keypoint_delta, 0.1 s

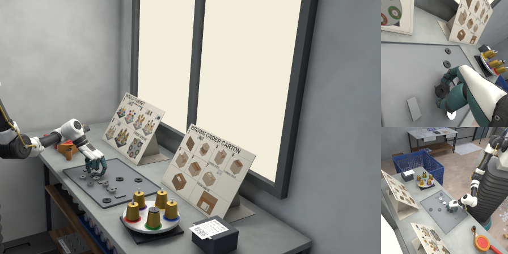R -380 799 1692, 0 100 0, 97 0 -26, 44, tips 15 18 124, 24 76 126, 7 76 126, -10 40 66, -21 39 60. Base. Camera 827, 2 31 95, 100 -7 0

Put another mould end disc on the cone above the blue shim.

R500505500495500500504500498t500500500i500500500m500500500r500500500l500500500 B500500500
